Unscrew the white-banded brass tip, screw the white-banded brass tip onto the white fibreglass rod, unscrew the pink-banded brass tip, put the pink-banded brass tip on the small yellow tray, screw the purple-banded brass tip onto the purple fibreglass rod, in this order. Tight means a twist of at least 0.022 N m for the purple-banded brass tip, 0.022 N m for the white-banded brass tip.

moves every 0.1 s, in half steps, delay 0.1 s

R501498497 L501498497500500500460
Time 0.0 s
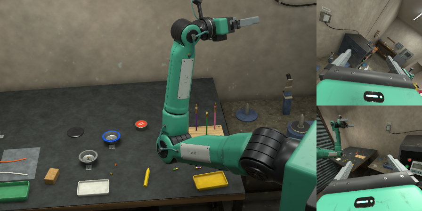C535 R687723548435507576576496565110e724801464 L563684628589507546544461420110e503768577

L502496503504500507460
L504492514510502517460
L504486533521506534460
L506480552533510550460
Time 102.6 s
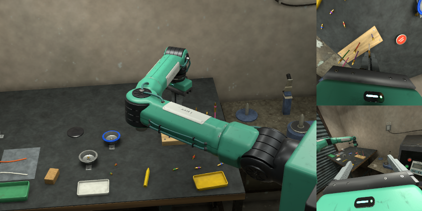C535 R687723548435508576576497565110e725801464 L508788658501600500431501572006e480723568

L501498497501620502500
L501498497500622500500
L500498496500620500500
L500498496503620501500
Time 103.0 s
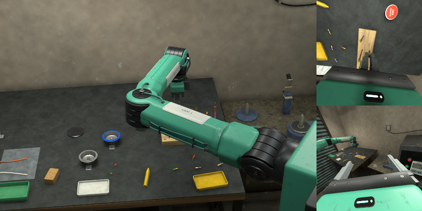C535 R687723548435508576576497565110e725801464 L508788658501600500509500600006e480724569

L500498496501622502500
L500498496501622502500
L501498497500620500500
L500498496500620500500
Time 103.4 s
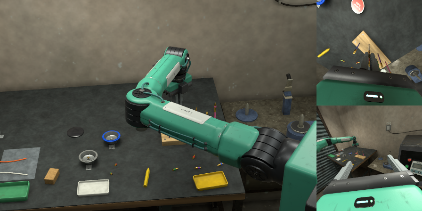C535 R687723548435508576576497565110e725801464 L508788658501600500582499557006e480723568

L500498496501622502500
L500498496501622502500
L500498496501622502500
L501498497500620500500
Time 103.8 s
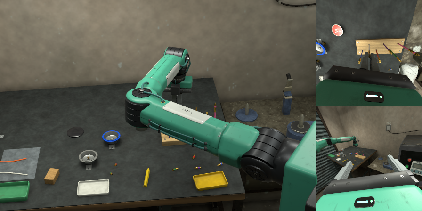C535 R687723548435508576576497565110e725801464 L508788658501600500596499473006e480723568

L501498497500620500500
L501498497501622502500
L500498496501622502500
L500498496500622500500
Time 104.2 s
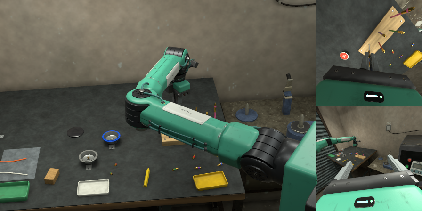C535 R687723548435508576576497565110e725801464 L508788658501600500542500409006e480723569

L500498496500620500500
L501498497501620502500
L501498497501622502500
L501498497500622500500
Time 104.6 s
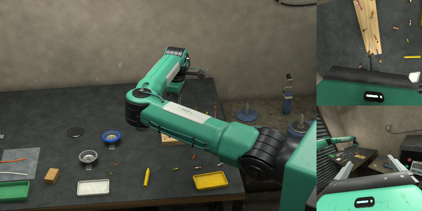C535 R687723548435508576576497565110e725801464 L508788658501600500457500410006e480723568

L501498497500620500500
L500498496500620500500
L500498496501614502500
L500498496501572502500
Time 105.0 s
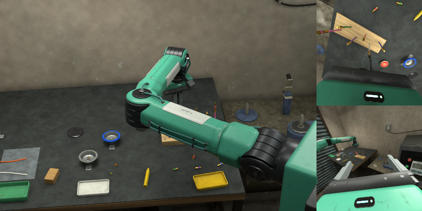C535 R687723548435508576576497565110e725801464 L508788658501600500403501475006e480723569

L500498496500528500500
hold
hold
L501498497500452500510
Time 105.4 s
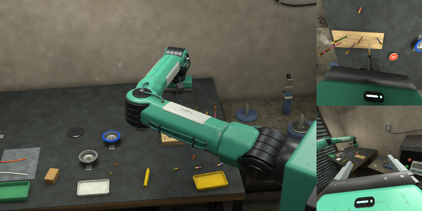C535 R687723548435508576576497565110e725801464 L507788658501600500400501507006e480723568

L501498497500404500500
L501498497500380500500
L500496496500378500500
L500496496501378497500
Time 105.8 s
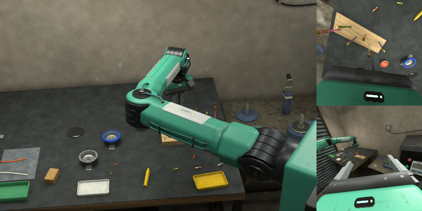C535 R687723548435508576576497565110e725801464 L507788658500600500411500454016e480724569

L501496497502380499500
L501496497500378500500
L502498496500378500500
L501498497502380499500
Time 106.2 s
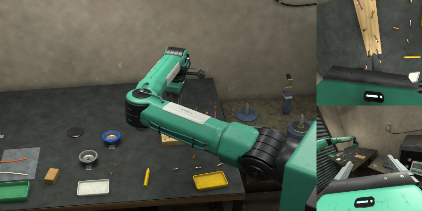C535 R687723548435507576576497565110e725801464 L508788658500600500478500402016e480723569

L500496496502380499500
L500496496499378498500
L500498496499378498500
L501498497500380500500
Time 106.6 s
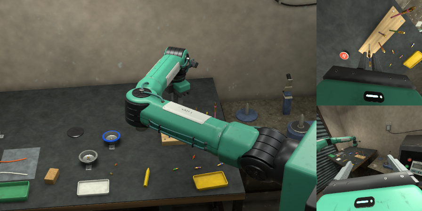C535 R687723548435507576576497565110e725801464 L507788658501600500561500421016e480723568

L501496497500380500500
L501496497500378500500
L500498496500378500500
L500498496500378500500
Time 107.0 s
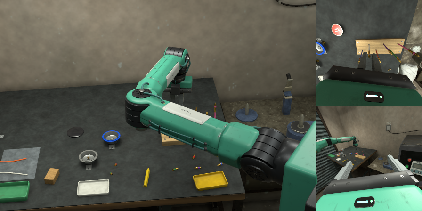C535 R687723548435508576576497565110e725801464 L508788658501600500600499496016e480723569

L501496497500380500500
L501496497500380500500
L501498497500378500500
L500498496500378500500
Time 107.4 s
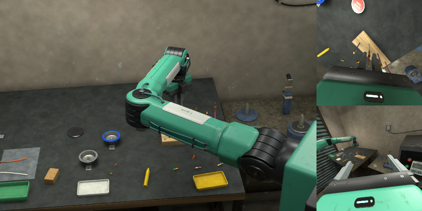C535 R687723548435508576576497565110e725801464 L508788658501600500567500574016e480724569

L500496496500380500500
L500496496500380500500
L501496497502378499500
L502498496502378499500
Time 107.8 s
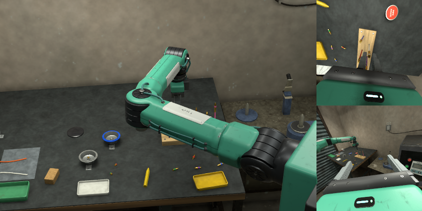C535 R687723548435508576576497565110e725801464 L507788658500600500486500599016e480723569

L501498495499386498484
L500498496499428498500
L501498497500472500500
hold
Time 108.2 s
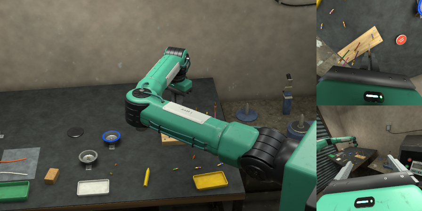C535 R687723548435508576576497565110e725801464 L507788658501600500422501563007e480723568

L501498497500508500500
L501498497500550500500
L501498497500594500500
L501498497500616500500
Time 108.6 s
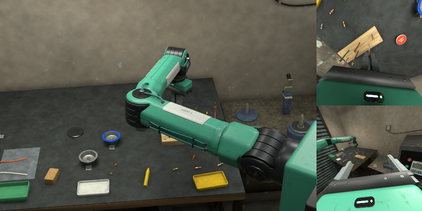C535 R687723548435508576576497565110e725801464 L507788658501600500430501572006e480723569

L501498497500620500500
L500498496503622501500
L500498496503622501500
L500498496501622502500
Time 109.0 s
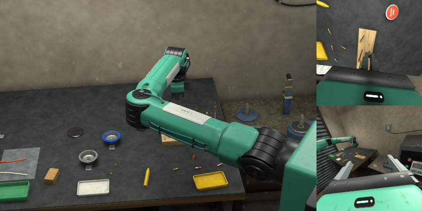C535 R687723548435508576576497565110e725801464 L507788658501600500508500600006e480723569

L501498497501620502500
L501498497500620500500
L501498497500620500500
L500498496501622502500
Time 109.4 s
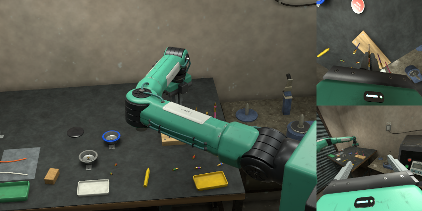C535 R687723548435507576576497565110e725801464 L507788658501600500582499558006e480723569

L500498496503622501500
L500498496500622500500
L500498496500622500500
L500498496501620502500
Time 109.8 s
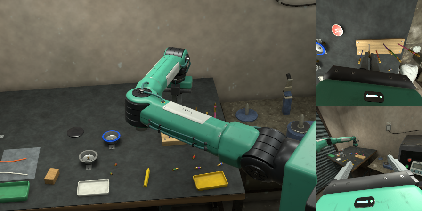C535 R687723548435507576576497565110e725801464 L508788658501600500596499474006e480723568

L500498496501620502500
L500498496501622502500
L500498496500622500500
L500498496500622500500
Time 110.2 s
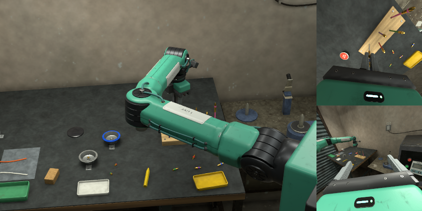C535 R687723548435508576576497565110e725801464 L508788658501600500542500409006e480723568

L500498496501620502500
L500498496501620502500
L500498496501622502500
L501498497499622503500
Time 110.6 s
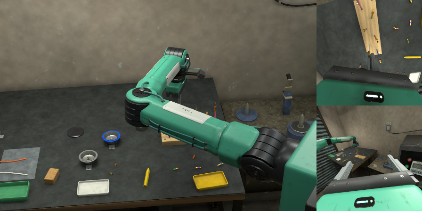C535 R687723548435507576576497565110e725801464 L508788658501600500447501415006e479722568

L501498497501620502500
L501498497500620500500
L500498496500614500500
L500498496501574502500
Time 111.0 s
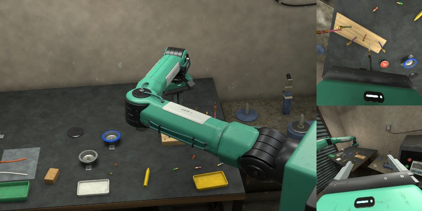C535 R687723548435508576576497565110e725801464 L508788658501600500403501475006e480723568

hold
L501498497500504500500
hold
hold
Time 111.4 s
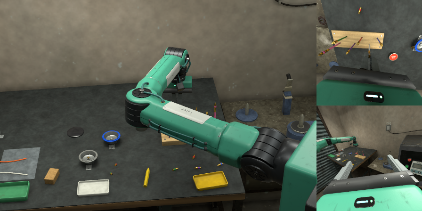C535 R687723548435507576576497565110e725801464 L508788658501600500400501508006e480723568

L501498497500452500510
L501498497500402500500
L500498496500380500500
L500496496500380500500
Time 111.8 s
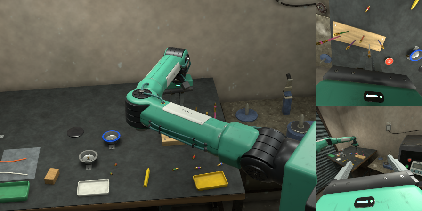C535 R687723548435508576576497565110e725801464 L508789658501600500403501474016e480724569

L500496496502378499500
L501496497502378499500
L501496497500378500500
L501498497499380498500
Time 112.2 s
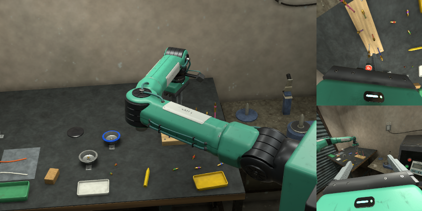C535 R687723548435507576576497565110e725801464 L507788658500600500458500409016e480723568

L501498497499380498500
L500496496500378500500
L500496496500378500500
L500496496502378499500
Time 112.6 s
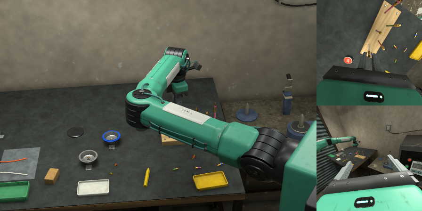C535 R687723548435508576576497565110e725801464 L508789658501600499543499410016e480724569

L501498497500380500500
L501498497500380500500
L501498497500378500500
L500496496500378500500
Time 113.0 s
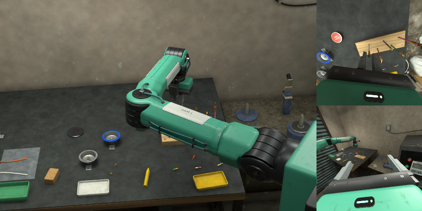C535 R687723548435508576576497565110e725801464 L508789658501600500597499474016e480724569

L500496496500380500500
L500498496500378500500
L501498497500378500500
L501498497500378500500
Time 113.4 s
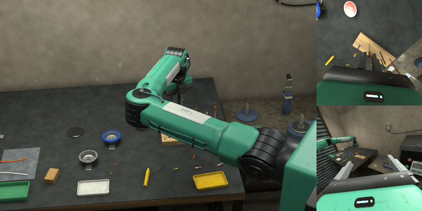C535 R687723548435507576576497565110e725801464 L507788658501600500581499558016e480723568

L501496497500378500500
L500496496500378500500
L500496496502380499500
L500498496502380499500
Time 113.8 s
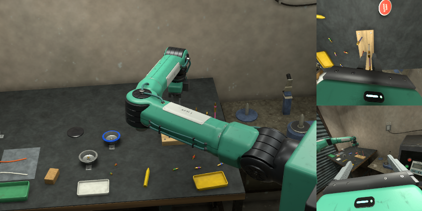C535 R687723548435508576576497565110e725801464 L507788658500600500507500600016e480723569

L502496496499380498500
L502498496499386498483
L501498497500428500500
L500498496500472500500
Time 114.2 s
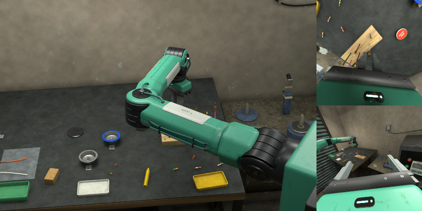C535 R687723548435508576576497565110e725801464 L508788658501600500429501571013e480723569

hold
L500498496500508500500
L500498496500548500500
L500498496500594500500
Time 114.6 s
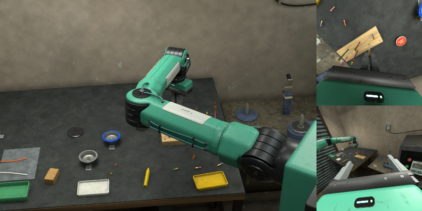C535 R687723548435508576576497565110e725801464 L508788658501600500422500563006e480723569

L500498496501616502500
L500498496501620502500
L500498496501620502500
L500498496500622500500
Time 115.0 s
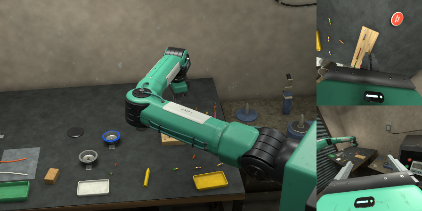C535 R687723548435508576576497565110e725801464 L508788658501600500486500599006e480723568

L500498496501622502500
L500498496501622502500
L500498496501620502500
L501498497500620500500
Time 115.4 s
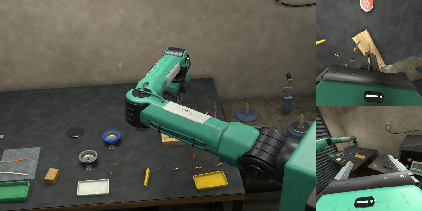C535 R687723548435508576576497565110e725801464 L508788658501600500567499574006e480723568

L501498497500622500500
L501498497501622502500
L501498497501620502500
L501498497500620500500
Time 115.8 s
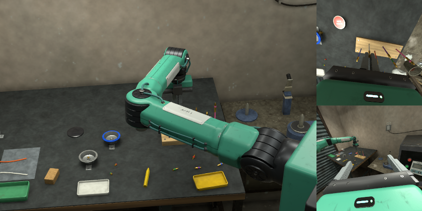C535 R687723548435508576576497565110e725801464 L508788658501600500600499496006e480723569

L501498497500622500500
L501498497502622499500
L501498497502620499500
L501498497501620502500
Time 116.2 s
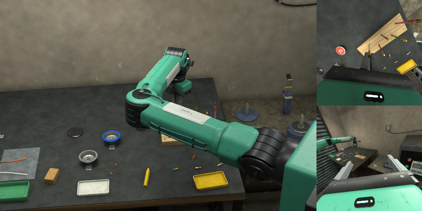C535 R687723548435507576576497565110e725801464 L507789658501600500560499420006e480723569

L501498497501622502500
L501498497500622500500
L501498497500620500500
L501498497500620500500
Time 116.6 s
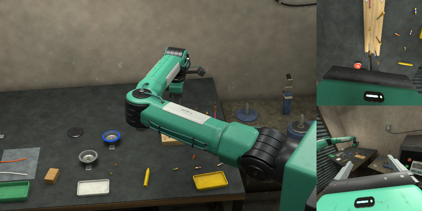C535 R687723548435508576576497565110e725801464 L507789658501600500478500403006e480724569

L501498497500622500500
L502498496500622500500
L501498495503620501500
L501498495502612499500
